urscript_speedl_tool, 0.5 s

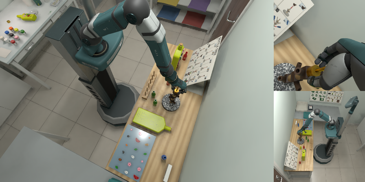R 218 901 396, -9 99 -4, 96 8 -28, 32, tips 15 23 124, 21 70 125, 4 70 125. Base. Camera 1163, -5 91 40, 100 6 0

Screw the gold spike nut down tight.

speedl(in_tool([0.003, -0.003, 0.010, -0.29, -0.79, -0.89]), a=5)
rq_move(170)
set_thumb([0.000, 0.000, 0.000])
set_index([0.000, 0.000, 0.000])
set_middle([0.000, 0.000, 0.000])
set_base([0.000, 0.000, 0.000])
